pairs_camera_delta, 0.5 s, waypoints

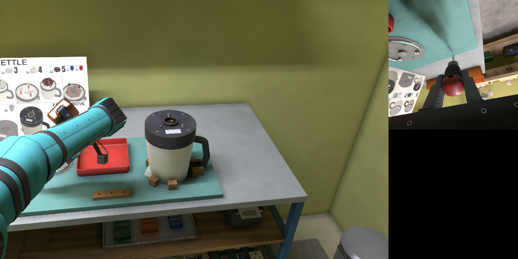R -401 85 1041, -78 52 35, -1 54 -84, 31. Base. Camera 811, 7 -84 -54

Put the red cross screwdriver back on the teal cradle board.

position x=-1 y=+10 z=+6 rotation rx=+0.3 ry=-0.2 rz=+0.3 grip=-9 | base forward=+0 left=+0 turn_left=+0.0
